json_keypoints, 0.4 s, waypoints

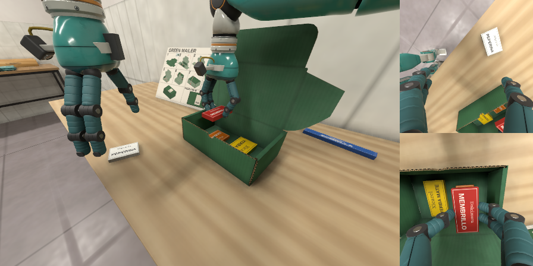R 568 -54 112, 0 1 -100, 73 68 1, 40, tips 0 -29 145, 12 28 146, -12 28 146. L 417 154 153, -1 0 -100, 100 -1 -1, 126, tips 0 75 145, 12 -74 147, -12 -74 147. Base. Head 0 33. Camera 197 0 270, 84 0 -54, 0 -100 0
{"right": {"points": [568.0, -54.8, 232.2, 546.2, -74.2, 112.0, 589.9, -33.7, 112.4], "thumb": [0.0, -28.7, 144.8], "index": [11.5, 28.0, 146.2], "middle": [-11.5, 28.1, 146.1]}, "left": {"points": [418.9, 153.5, 272.6, 490.4, 152.8, 151.7, 344.3, 154.8, 153.6], "thumb": [0.0, 75.2, 145.2], "index": [11.5, -73.6, 147.0], "middle": [-11.5, -73.6, 147.0]}, "base": [0.0, 0.0, 0.000], "head": [0.000, 0.577]}

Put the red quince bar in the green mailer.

{"right": {"points": [569.7, -56.7, 168.4, 553.9, -70.3, 48.1, 586.7, -39.5, 48.7], "thumb": [0.0, -13.0, 140.3], "index": [11.5, 15.2, 143.2], "middle": [-11.5, 15.4, 143.1]}, "left": {"points": [418.8, 153.3, 272.4, 490.1, 152.6, 151.4, 344.2, 154.6, 153.4], "thumb": [0.0, 75.0, 145.2], "index": [11.5, -74.0, 146.9], "middle": [-11.5, -73.9, 146.8]}, "base": [-0.1, -0.1, 0.000]}
